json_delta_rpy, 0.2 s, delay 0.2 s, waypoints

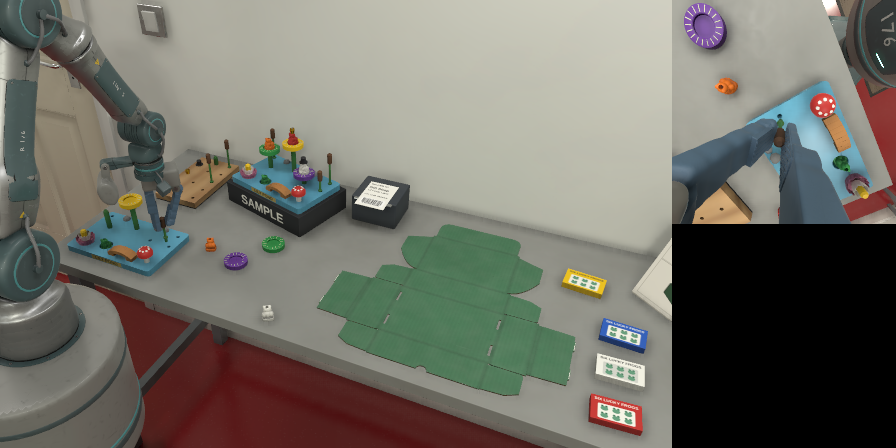R 416 30 84, -1 1 -100, -72 69 2, 11. Base. Camera -438 -874 901, 73 37 -57, 45 -89 -1

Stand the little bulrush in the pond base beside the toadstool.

{"arm": {"position": {"x": 0.0, "y": -4.5, "z": -16.0}, "rotation": {"roll": 0.0, "pitch": -0.2, "yaw": 0.0}, "grip": 0.00}, "base": {"forward": -0.1, "left": 0.6, "turn_left": 0.0}}
